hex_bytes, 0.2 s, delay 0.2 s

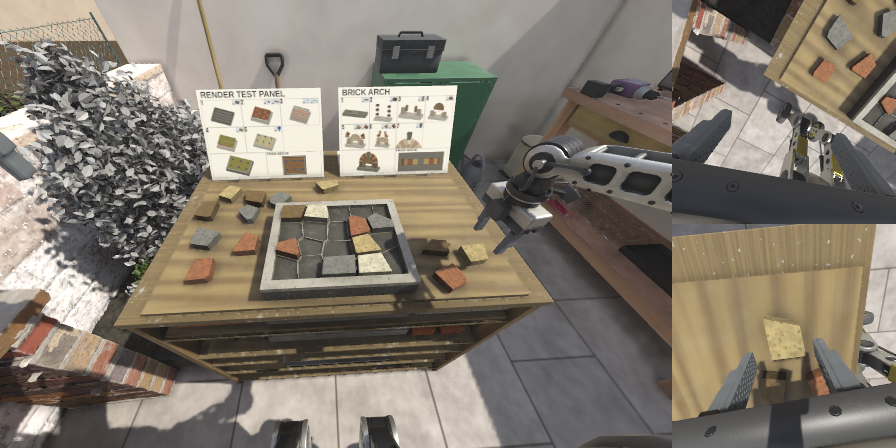R 361 407 337, 0 100 0, 20 0 -98, 63. L -411 139 195, 0 100 0, 93 0 36, 110. Base. Head -2 47. Camera 498, 0 73 68, 100 0 0

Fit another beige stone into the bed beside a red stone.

7F78019238008008006E8800800800800800800000800800800800800
